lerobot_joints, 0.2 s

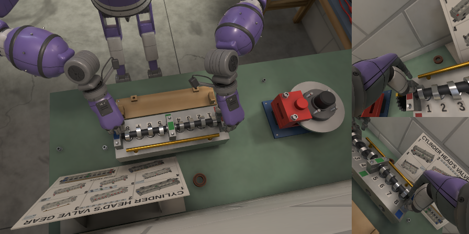R joints 115 35 -101 99 61 -58 58, 569 -61 160, 0 0 -100, 96 30 0, 10, tips 13 28 125, 15 63 126, 6 43 74, -10 40 66. L joints 110 48 -95 88 56 -66 65, 624 264 158, 0 0 -100, -96 -29 0, 9, tips 15 -30 124, 15 -65 126, 6 -44 74, -10 -40 66. Torso joints 471. Base. Camera 843 51 868, -35 9 -93, 19 98 3
{"right_j1.pos": 114.8, "right_j2.pos": 35.1, "right_j3.pos": -101.1, "right_j4.pos": 99.3, "right_j5.pos": 60.5, "right_j6.pos": -57.5, "right_j7.pos": 58.1, "right_grip.pos": 11, "right_thumb_x.pos": 13.4, "right_thumb_y.pos": 28.0, "right_thumb_z.pos": 124.9, "right_index_x.pos": 15.4, "right_index_y.pos": 63.4, "right_index_z.pos": 125.5, "right_middle_x.pos": 5.8, "right_middle_y.pos": 43.2, "right_middle_z.pos": 74.0, "right_ring_x.pos": -10.0, "right_ring_y.pos": 40.1, "right_ring_z.pos": 66.0, "left_j1.pos": 110.0, "left_j2.pos": 48.4, "left_j3.pos": -94.9, "left_j4.pos": 87.8, "left_j5.pos": 56.2, "left_j6.pos": -65.8, "left_j7.pos": 65.5, "left_grip.pos": 10, "left_thumb_x.pos": 14.9, "left_thumb_y.pos": -30.1, "left_thumb_z.pos": 124.3, "left_index_x.pos": 14.8, "left_index_y.pos": -65.4, "left_index_z.pos": 126.0, "left_middle_x.pos": 6.4, "left_middle_y.pos": -43.6, "left_middle_z.pos": 74.5, "left_ring_x.pos": -10.0, "left_ring_y.pos": -40.3, "left_ring_z.pos": 65.7, "t1.pos": 471.0, "forward.pos": 0.0, "left.pos": 0.0, "turn_left.pos": 0.0}

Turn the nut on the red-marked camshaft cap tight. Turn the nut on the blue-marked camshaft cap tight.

{"right_j1.pos": 114.6, "right_j2.pos": 37.9, "right_j3.pos": -101.3, "right_j4.pos": 103.7, "right_j5.pos": 58.9, "right_j6.pos": -58.4, "right_j7.pos": 59.9, "right_grip.pos": 8, "right_thumb_x.pos": 15.9, "right_thumb_y.pos": 31.0, "right_thumb_z.pos": 124.0, "right_index_x.pos": 15.1, "right_index_y.pos": 62.9, "right_index_z.pos": 125.1, "right_middle_x.pos": 6.2, "right_middle_y.pos": 43.2, "right_middle_z.pos": 73.8, "right_ring_x.pos": -9.9, "right_ring_y.pos": 40.0, "right_ring_z.pos": 66.1, "left_j1.pos": 110.0, "left_j2.pos": 47.1, "left_j3.pos": -95.0, "left_j4.pos": 82.7, "left_j5.pos": 57.9, "left_j6.pos": -63.7, "left_j7.pos": 62.0, "left_grip.pos": 8, "left_thumb_x.pos": 14.3, "left_thumb_y.pos": -30.0, "left_thumb_z.pos": 124.0, "left_index_x.pos": 15.4, "left_index_y.pos": -62.8, "left_index_z.pos": 125.3, "left_middle_x.pos": 6.4, "left_middle_y.pos": -43.1, "left_middle_z.pos": 74.1, "left_ring_x.pos": -10.0, "left_ring_y.pos": -40.5, "left_ring_z.pos": 65.7, "t1.pos": 471.6, "forward.pos": 0.1, "left.pos": 0.1, "turn_left.pos": 0.0}
